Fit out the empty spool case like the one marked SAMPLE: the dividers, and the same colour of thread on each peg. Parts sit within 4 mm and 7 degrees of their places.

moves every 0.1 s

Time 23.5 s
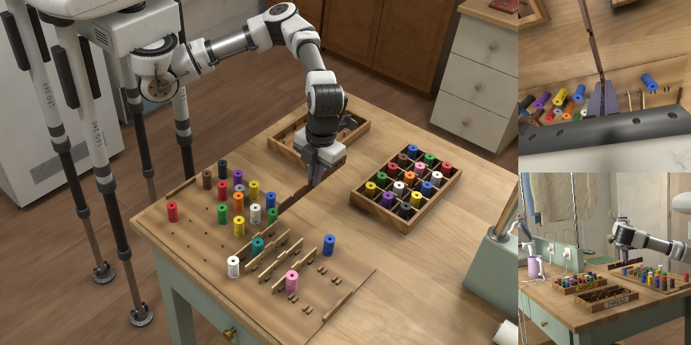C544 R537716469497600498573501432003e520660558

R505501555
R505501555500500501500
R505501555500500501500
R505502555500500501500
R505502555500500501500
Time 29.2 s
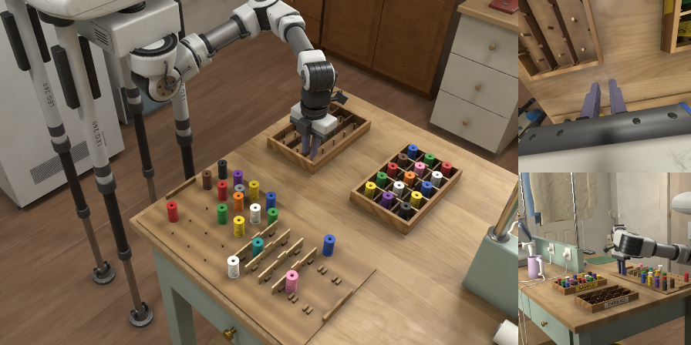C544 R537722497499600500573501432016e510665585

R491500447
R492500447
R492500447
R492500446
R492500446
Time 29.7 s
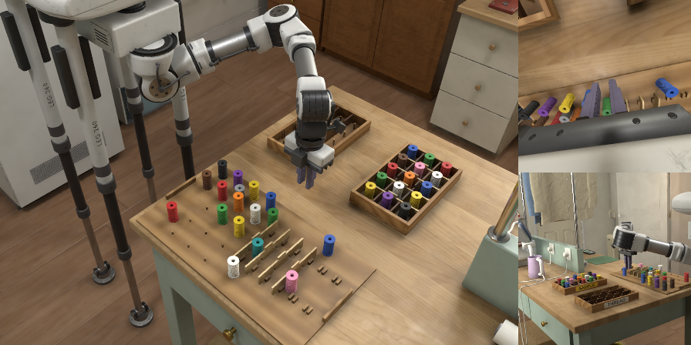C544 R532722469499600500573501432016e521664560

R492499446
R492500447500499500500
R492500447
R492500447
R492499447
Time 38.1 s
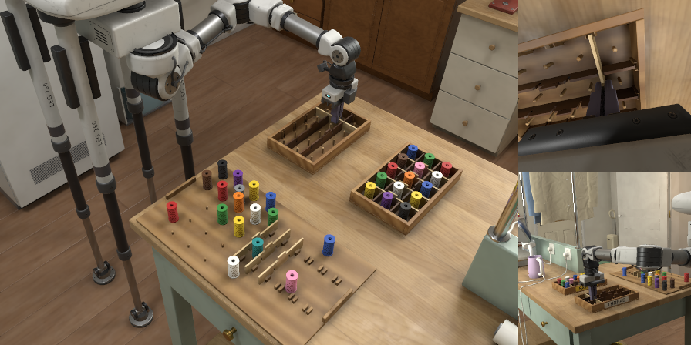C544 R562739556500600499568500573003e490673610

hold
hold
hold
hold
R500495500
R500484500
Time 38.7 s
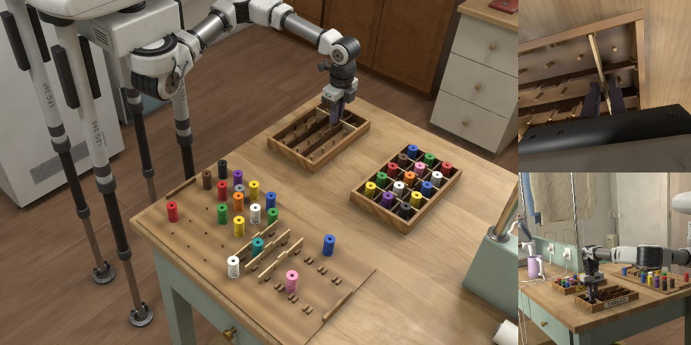C544 R562737556500600499568500573016e490672610

R500471498500501500500
R498460493500502500500
R494463481500507500500
R487478463500513501500
R483492450500517501500
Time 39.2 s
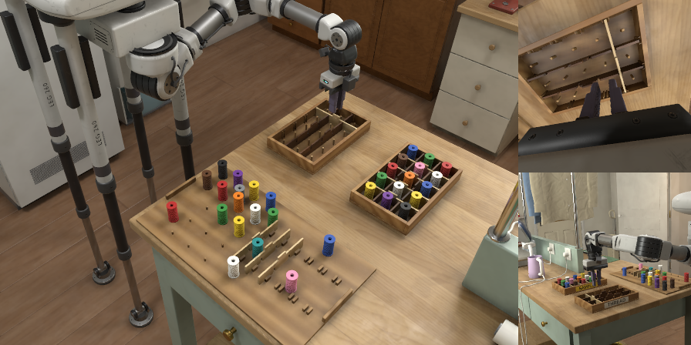C544 R558722545500600499577501563016e491664607

R482498446500518500500
R482500446500519500500
R482500446500519500500
R482500445500519500500
R481500445500518501500
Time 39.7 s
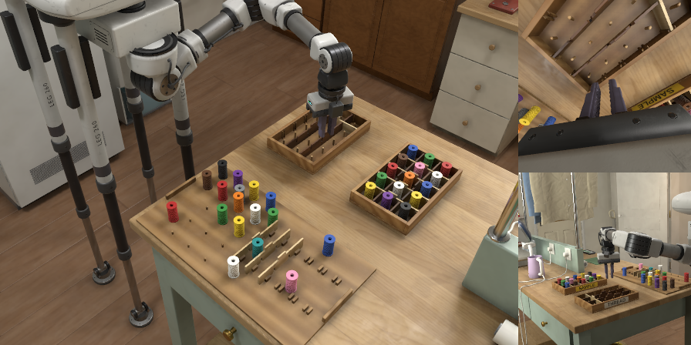C544 R549722517500600500594500533016e502663596

R481500446500518501500
R481500446499519500500
R482500446499519500500
R482500446500519500500
R482500446500519500500
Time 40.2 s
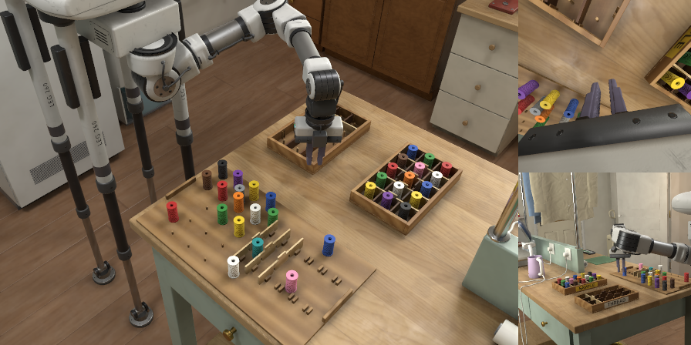C544 R539722488499600501600501499016e514663577

R481500446499518500500
R481500446499518500500
R482500446499519500500
R482500446500519500500
R481500446500519500500
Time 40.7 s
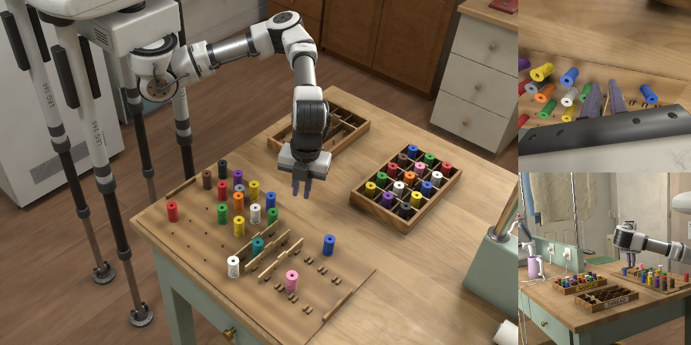C544 R529722459499600501594501465016e523664552

R481500446499518500500
R482500446499518500500
R482500447500519500500
R482502448500518500500
R485507458499514500500
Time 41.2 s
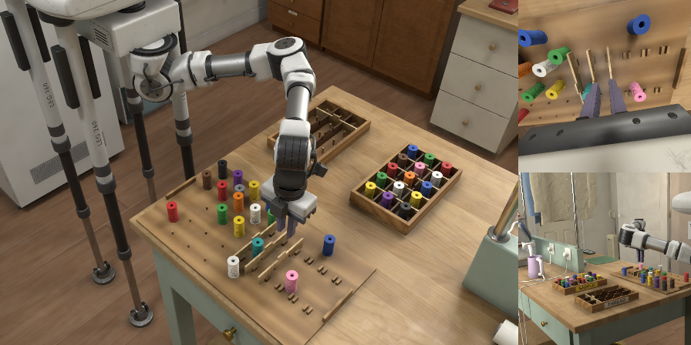C544 R519722431499600501577502436016e523667523

R491515475499509500500
R497516489
R500509496499501500500
hold
hold
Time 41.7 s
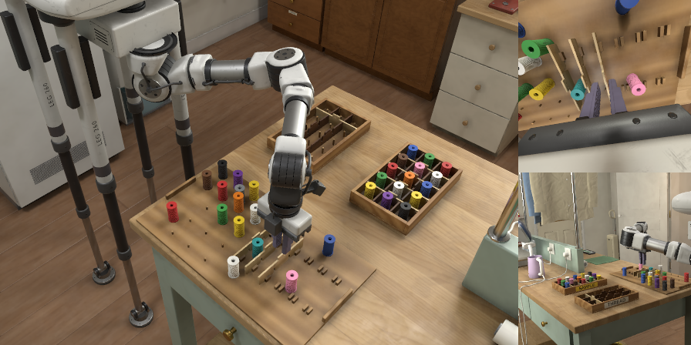C544 R517727427499600500573501432016e522670516

hold
hold
R501507501
R502514502
R501519502
R500520501
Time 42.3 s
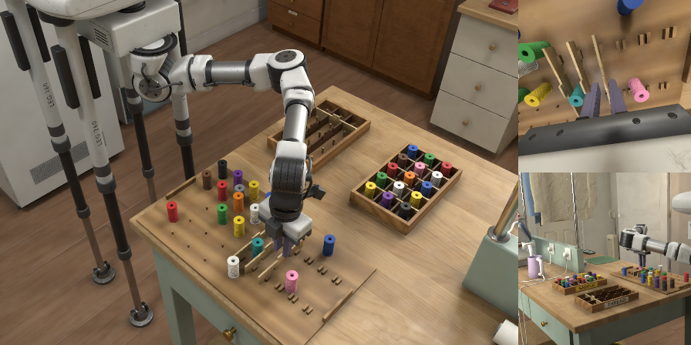C544 R518732427498600500573501432016e523672517

R500519500500501499500
R500517500
R500510500500500500500
hold
R500500500
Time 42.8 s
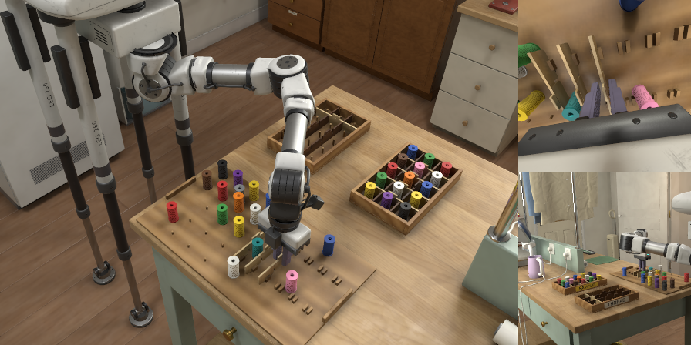C544 R518739427499600500573501432016e523676517

R500500500500500500484
hold
hold
hold
R500498500
R500490500
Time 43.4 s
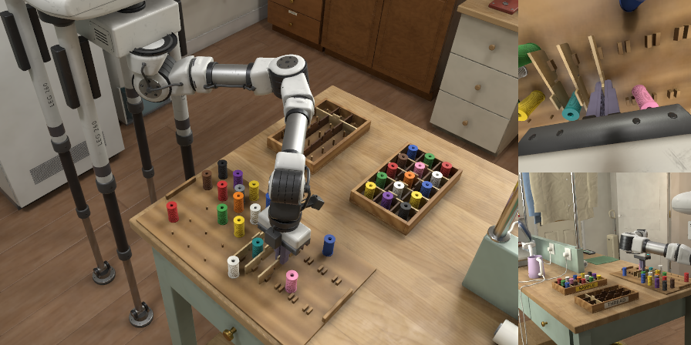C544 R518739427499600500573501432003e523675517

R500479500
R500466500
R500457501500499500500
R503455510500496500500
R506460521500492500500
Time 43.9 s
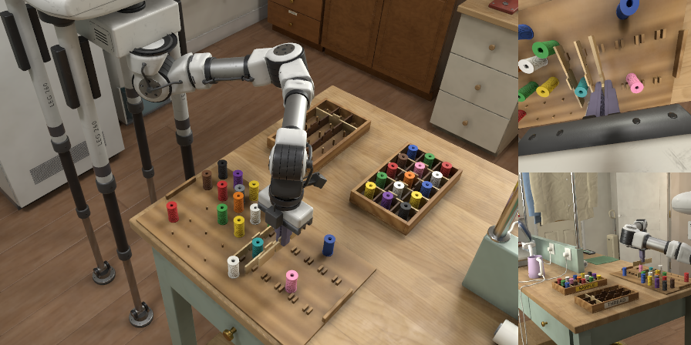C544 R518721429499600500575500433003e522667519

R511475535500487500500
R513490544500484499500
R515500549499482500500
R515502549499481500500
R515502550500481500500
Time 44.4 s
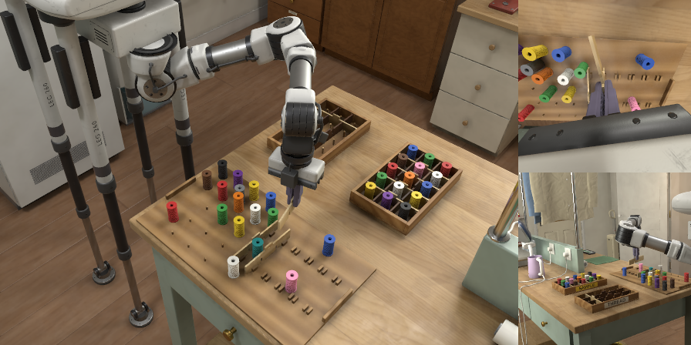C544 R525715451500600498591499458003e523661542

R514501549500481500500
R514501549499482500500
R514502549499482500500
R515502549500481500500
R515502549500481500500
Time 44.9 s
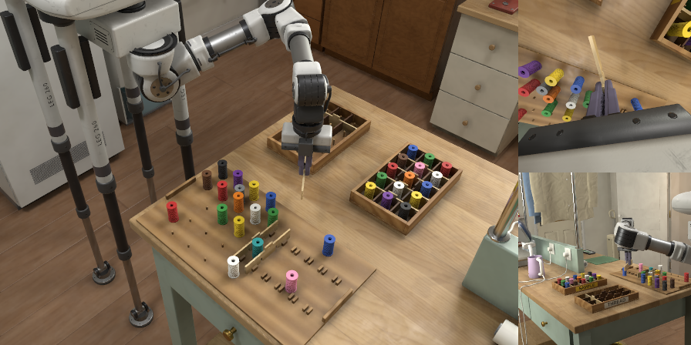C544 R533716477502600497600498491003e517660568

R515501549499482500500
R514501549499482500500
R514502549499482500500
R515502549499481500500
R515502549499481500500
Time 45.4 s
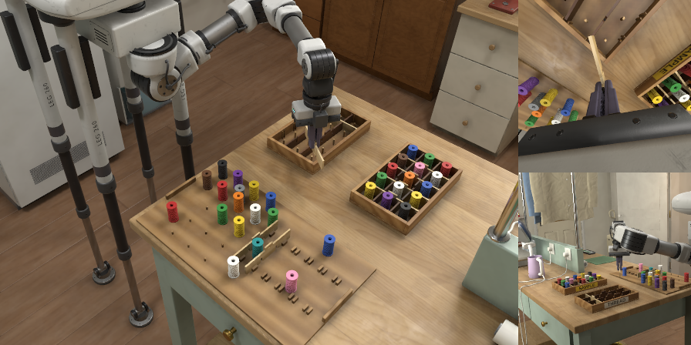C544 R541716503503600495597498525003e506661590

R515501549499482500500e476506532
R515501549499482500500
R515501549499481500500
R514502549499481500500
R514503549499482500500
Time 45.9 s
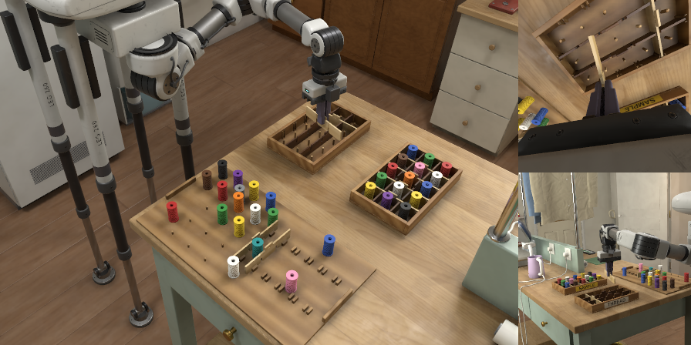C544 R549717529505600494582499557003e492663605

R514509546499483500500
R512516541499485500500
R508521526500490500500
R504521512
R501513503500499500500
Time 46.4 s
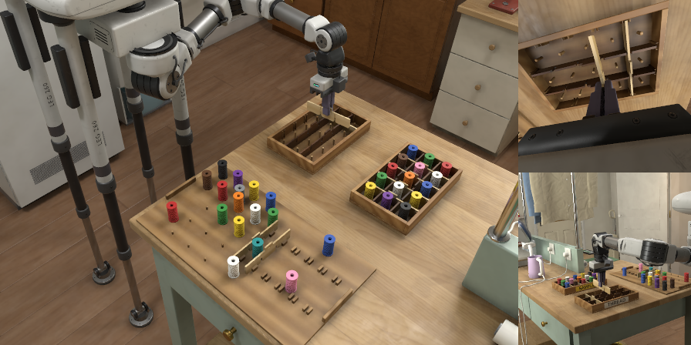C544 R554725546506600494568500573003e485668612

hold
hold
hold
R500503500
R499506502
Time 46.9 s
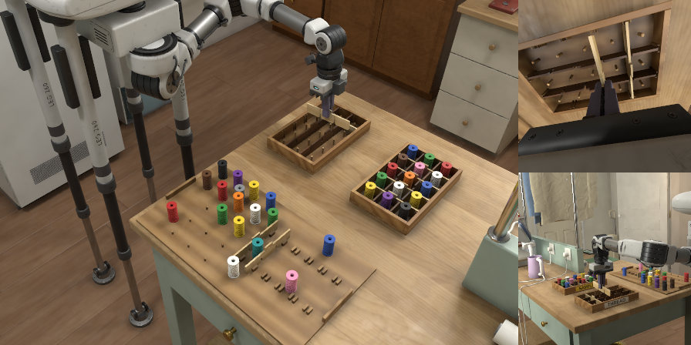C544 R554727547506600494568501573003e485668612

R499508502
R500509501
R499509501
R497507502
R497507502
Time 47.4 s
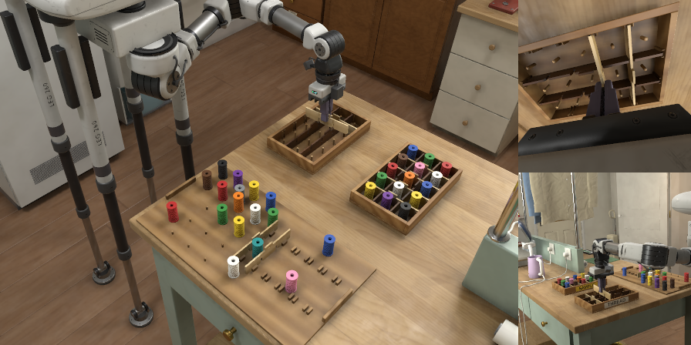C544 R553731548506600494568501573003e484670613

R499507501501500501500
R500509500503500502500
R500511500504500504500
R501511500503500504500
R501511500503500503500
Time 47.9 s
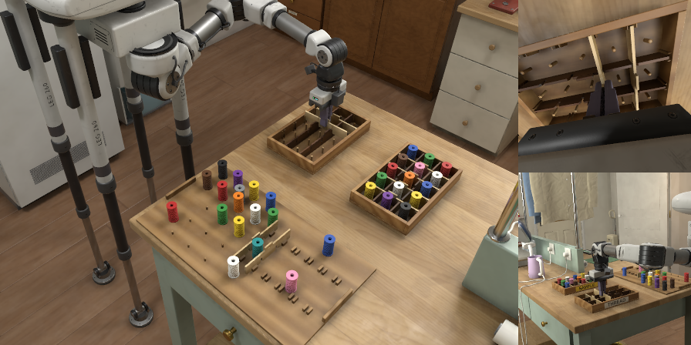C544 R553736548501600498568501573003e488671611

R501510500
R500507499
hold
hold
hold
R500500500500500500513
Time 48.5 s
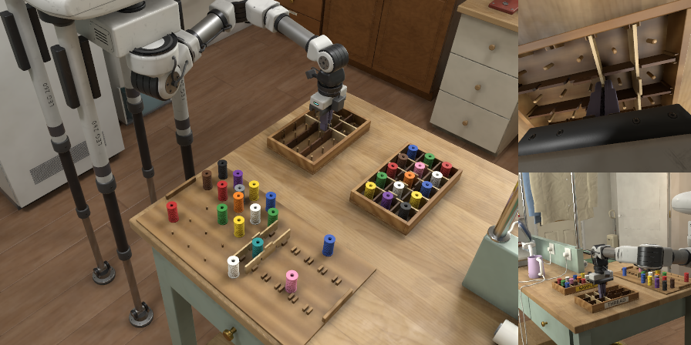C544 R553739547500600500568500573003e489672610

hold
hold
hold
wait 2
R500495500
R500485500
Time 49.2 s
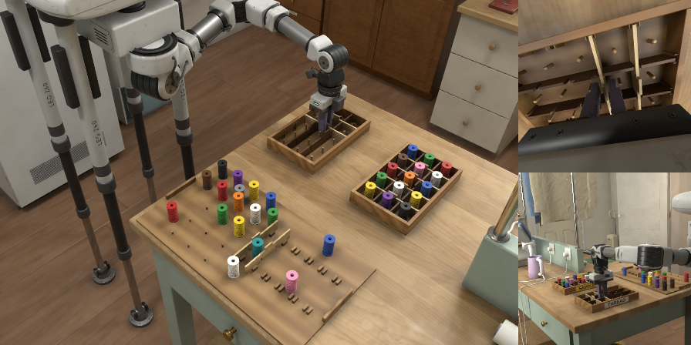C544 R553738547500600500568500573016e489672610

R500472498500501500500
R499461495500502500500
R495463484500506500500
R488476468500512501500
R484490457500517501500
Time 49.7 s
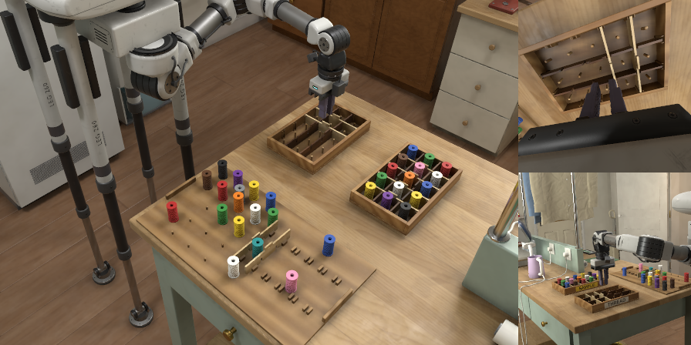C544 R551722541500600500574500567016e490664607

R483497453500519500500
R483500453500519500500
R483500453500519500500
R483500453500519501500
R483500453499518501500
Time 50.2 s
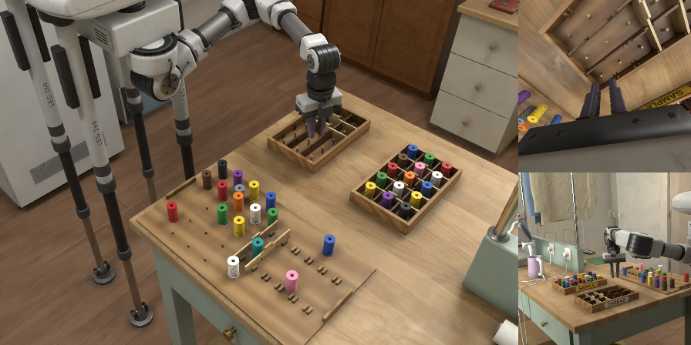C544 R542722516500600500593500537016e501663596

R483500453499518500500
R483500454500519500500
R483500454500519500500
R483500453500519500500
R483500453499519500500
